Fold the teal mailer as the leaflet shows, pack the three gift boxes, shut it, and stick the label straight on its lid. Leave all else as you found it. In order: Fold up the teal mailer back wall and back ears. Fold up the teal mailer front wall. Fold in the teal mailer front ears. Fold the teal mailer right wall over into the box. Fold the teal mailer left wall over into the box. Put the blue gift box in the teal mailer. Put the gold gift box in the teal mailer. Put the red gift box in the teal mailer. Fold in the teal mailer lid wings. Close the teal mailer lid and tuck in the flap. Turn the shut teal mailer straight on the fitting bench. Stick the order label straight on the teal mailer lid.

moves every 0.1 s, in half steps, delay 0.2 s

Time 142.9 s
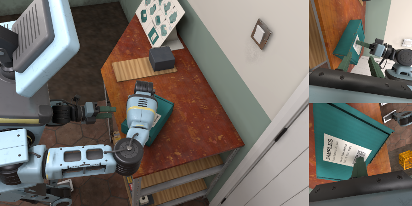C553 R507764432496598520401499488000e497705345 L477748419589532532536407491050e384777445

R501478496500500500510e502482494
R506456487502500501508e506474483
R508446471500500500520 L498502499
R514446446500500500500
R519456426500500500523
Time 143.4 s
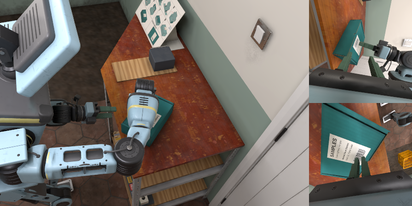C553 R508756428496598520401499488011e498700342 L477748419589532532536407491050e384777445

R522462417
R522460417500500500516
R520460416e493476422
R520462416497500501511
R518468428
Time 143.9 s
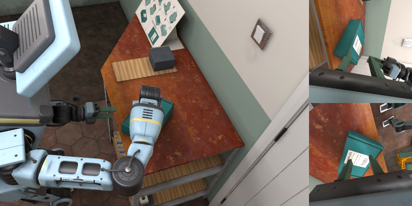C553 R514744407496598521401499488050e498694321 L477748419589532532536407491050e384777445

R516474440
R509484467
R503494491500500500500
R500500500
hold
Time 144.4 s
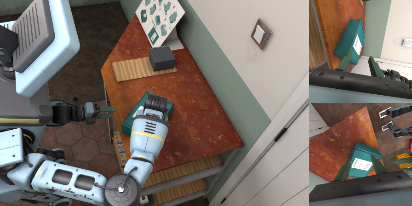C553 R516738394496598520401498488059e496692311 L477748419589532532536407491050e384777445

hold
hold
hold
hold
hold
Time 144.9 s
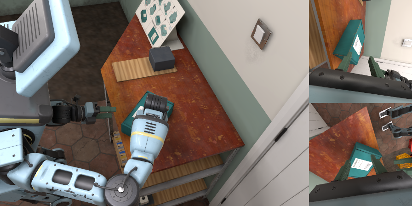C553 R517738394496598520401498488059e496692310 L477748419589532532536407491050e384777445

hold
hold
hold
hold
hold
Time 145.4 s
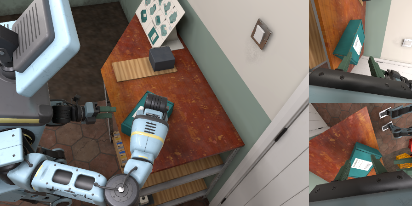C553 R517738394496598520401498488059e496692310 L477748419589532532536407491050e384777445

done
